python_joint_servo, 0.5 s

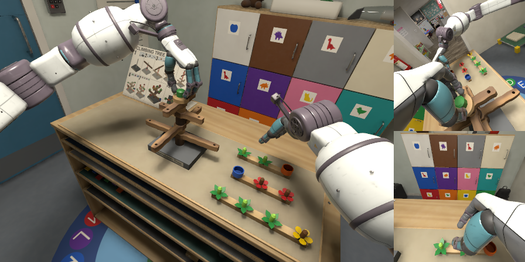R joints 128 56 -82 97 -109 58 -107, 898 -244 153, 14 48 -87, 96 -29 -1, 13, tips 21 35 153, 23 81 155, 9 55 93. L joints 131 30 -66 72 114 -90 -44, 822 69 276, 0 0 -100, 4 100 0, 32, tips 21 -31 152, 33 -83 154, 8 -83 154. Torso joints 268. Base. Camera 277 -255 572, 73 34 -59, 46 -88 7
right.servo_j([2.231, 0.981, -1.427, 1.688, -1.897, 1.006, -1.876])
right.gripper.move(0.013)
right.move_thumb(0.021, 0.035, 0.153)
right.move_index(0.023, 0.081, 0.155)
right.move_middle(0.009, 0.055, 0.093)
left.servo_j([2.294, 0.529, -1.155, 1.265, 1.981, -1.575, -0.761])
left.gripper.move(0.032)
left.move_thumb(0.021, -0.031, 0.152)
left.move_index(0.033, -0.083, 0.154)
left.move_middle(0.008, -0.083, 0.154)
torso.move(0.268)
base.move(0.000, 0.000, 0.000)

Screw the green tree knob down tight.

right.servo_j([2.222, 0.980, -1.430, 1.684, -1.900, 0.999, -1.877])
right.move_index(0.023, 0.082, 0.155)
left.servo_j([2.361, 0.664, -1.282, 1.576, 1.611, -1.314, 0.139])
left.gripper.move(0.031)
left.move_thumb(0.021, -0.031, 0.153)
left.move_middle(0.008, -0.084, 0.154)
torso.move(0.272)
